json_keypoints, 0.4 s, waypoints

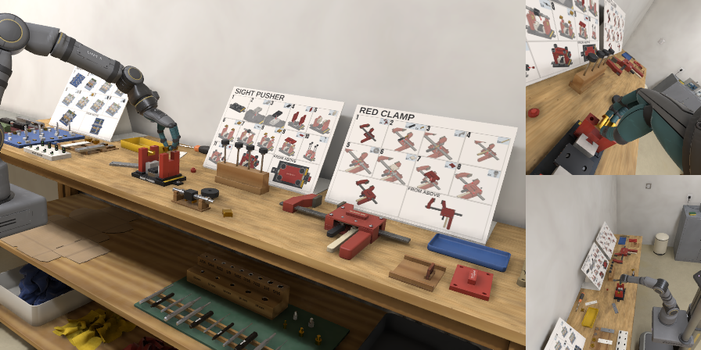R 481 -233 111, 19 -4 -98, 0 -100 4, 13, tips 13 26 104, 20 52 104, 6 51 105. Base. Camera -455 -1148 422, 81 51 -28, 55 -83 7
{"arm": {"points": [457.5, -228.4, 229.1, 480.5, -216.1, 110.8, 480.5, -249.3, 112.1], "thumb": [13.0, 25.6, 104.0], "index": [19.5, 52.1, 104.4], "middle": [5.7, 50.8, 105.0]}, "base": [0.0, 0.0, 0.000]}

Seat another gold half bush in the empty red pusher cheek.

{"arm": {"points": [453.6, -236.0, 223.7, 479.8, -224.4, 106.7, 481.1, -244.4, 106.8], "thumb": [13.5, 32.2, 102.2], "index": [19.9, 50.2, 104.0], "middle": [5.2, 46.9, 103.5]}}
